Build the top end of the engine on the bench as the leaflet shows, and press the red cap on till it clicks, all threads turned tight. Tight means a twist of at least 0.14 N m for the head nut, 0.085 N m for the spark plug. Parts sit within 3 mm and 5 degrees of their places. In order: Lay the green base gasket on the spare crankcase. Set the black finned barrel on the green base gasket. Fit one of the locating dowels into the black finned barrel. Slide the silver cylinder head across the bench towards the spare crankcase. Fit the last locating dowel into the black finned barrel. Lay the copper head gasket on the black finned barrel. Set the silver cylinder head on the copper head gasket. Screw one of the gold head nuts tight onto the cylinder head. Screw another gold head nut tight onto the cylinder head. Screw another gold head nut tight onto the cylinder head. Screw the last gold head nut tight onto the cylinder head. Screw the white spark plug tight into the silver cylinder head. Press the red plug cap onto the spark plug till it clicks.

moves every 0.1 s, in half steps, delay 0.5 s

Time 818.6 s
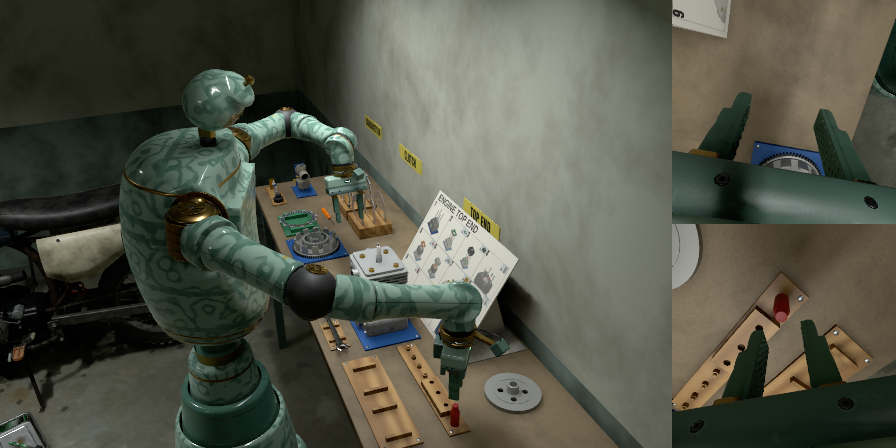C527 R548728492500600501468501405030e482650473 L498699645506598481404501474056e452645713

hold
R500510502498502500500
R502520502
R502518502
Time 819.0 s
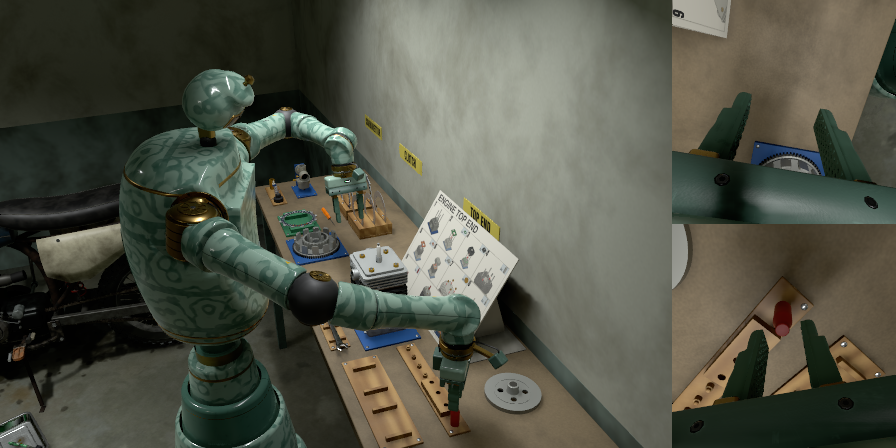C527 R548731493500600501467501405030e482651474 L498699645506598481404501474056e452645713

R500510502
R500504500
hold
hold
R498500500500500500470
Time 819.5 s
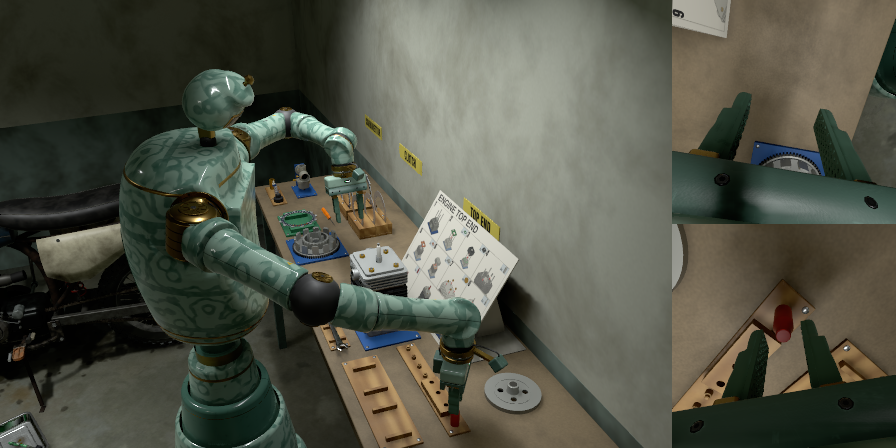C527 R549734493500600500467500406030e483653476 L498699645506598481404501474056e452645713

hold
hold
hold
hold
hold
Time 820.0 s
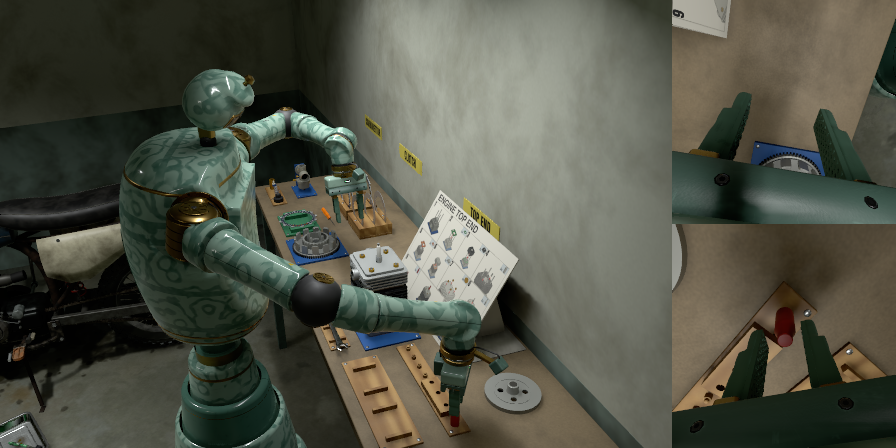C527 R549735493500600500467500406030e483654476 L498699645506598481404501474056e452645713

R500476500
R500454500
R497436505
R494422511
R491404518500500502500
R491392524
